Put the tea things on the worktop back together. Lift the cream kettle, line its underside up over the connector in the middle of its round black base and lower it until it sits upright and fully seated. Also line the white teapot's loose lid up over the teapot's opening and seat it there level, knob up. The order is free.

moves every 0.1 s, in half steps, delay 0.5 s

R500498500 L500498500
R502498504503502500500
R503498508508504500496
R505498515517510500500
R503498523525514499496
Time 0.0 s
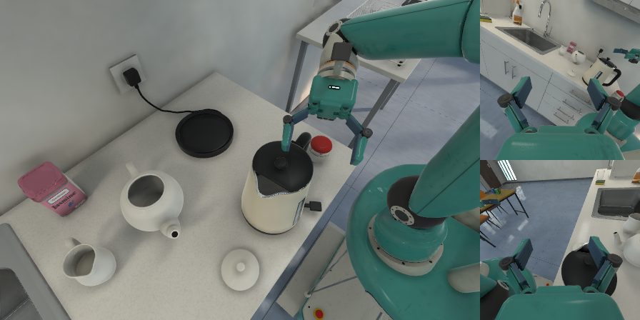C556 R532575303472528408406511532096e584529302 L590585197406510532527467591096e688534215

R505500527531516499500
R506500531534518499495
R508502535534518496500
R509504537535518495493
R510508542534518494500
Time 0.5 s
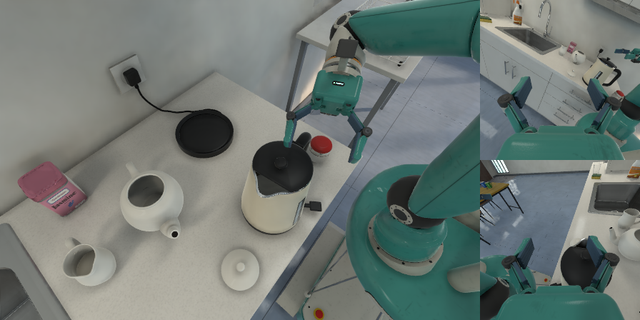C556 R532575306467536413408508538091e585529299 L590585197406510532527467591096e688534215

R511512546534518491487
R514524558531514485500
R520538569528510480482
R522554576523506475500
R522564573518500476489
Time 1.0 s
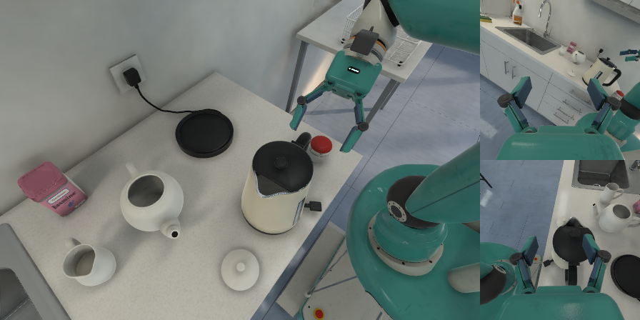C556 R534576315456561434415495553078e585530287 L590585197406510532527467591096e688534215

R518560559512496478500
R514546544508496483500
R508526527505496489500
hold
R501500501501500499500
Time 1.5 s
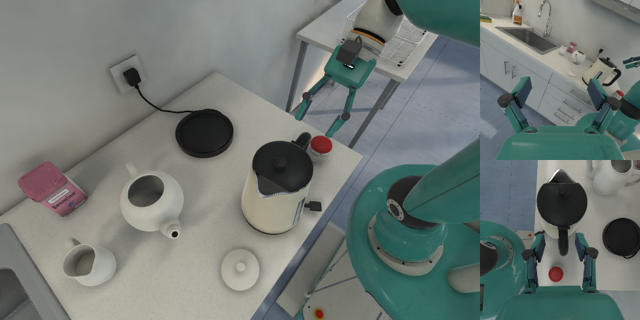C556 R538586332462582457420494559053e581530287 L590585197406510532527467591096e688534215

hold
hold
hold
hold
hold
